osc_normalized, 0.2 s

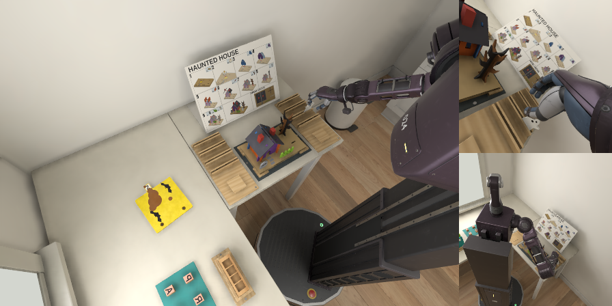R 222 -437 129, 23 -7 -97, 94 -24 24, 27, tips 12 20 105, 20 59 105, 5 59 105, -8 34 55, -18 33 50. Base. Camera 362 359 921, 14 -49 -86, -95 -32 3

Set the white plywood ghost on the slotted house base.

[-0.019, -0.153, -0.002, 0.136, 0.003, -0.176, 0.33, 0.000, 0.000, 0.000, 0.000, 0.000, 0.000, 0.000, 0.000, 0.000, 0.000, 0.000, 0.000, 0.000, 0.000, 0.000, 0.000, 0.000, 0.000]
